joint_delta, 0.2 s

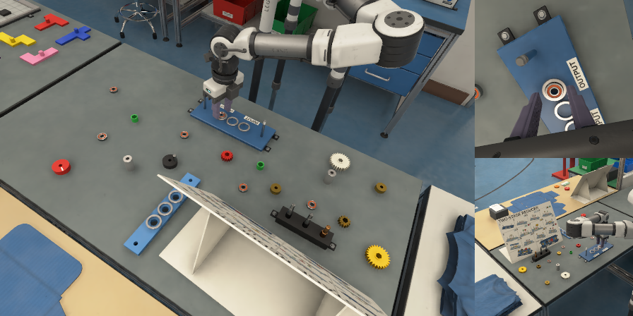R joints -55 93 107 135 100 75 22, 563 -63 39, 0 -1 -100, -97 22 0, 36. Torso joints 667. Base. Camera 1132 273 662, -56 -26 -79, -52 85 9

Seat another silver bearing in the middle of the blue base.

R470520473474459502566514 B500500500
